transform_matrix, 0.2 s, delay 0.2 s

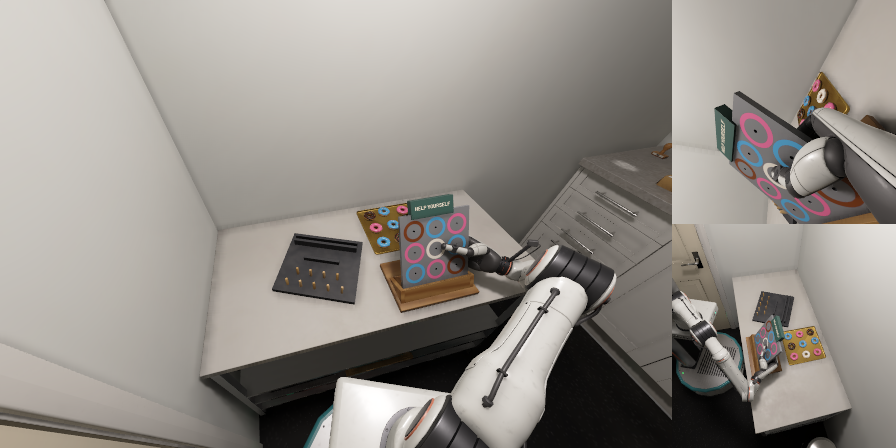R 613 -123 160, -26 94 23, 90 32 -30, 5, tips 25 52 176, 27 80 179, 6 76 177, -17 71 172, -39 74 156. Base. Head 8 45. Camera 24 166 799, 71 10 -70, 13 -99 0
matrix: 0.356 0.898 -0.258 0.613 -0.132 0.322 0.938 -0.123 0.925 -0.300 0.233 0.160; gripper: 0.005; thumb: 0.025 0.052 0.176; index: 0.027 0.080 0.179; middle: 0.006 0.076 0.177; ring: -0.017 0.071 0.172; little: -0.039 0.074 0.156
base: 0.000 0.000 0.000
head: 0.135 0.777

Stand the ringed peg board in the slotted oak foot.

matrix: 0.382 0.891 -0.246 0.611 -0.145 0.320 0.936 -0.123 0.913 -0.322 0.251 0.157; gripper: 0.000; thumb: 0.025 0.075 0.167; index: 0.029 0.061 0.172; middle: 0.006 0.072 0.175; ring: -0.017 0.069 0.171
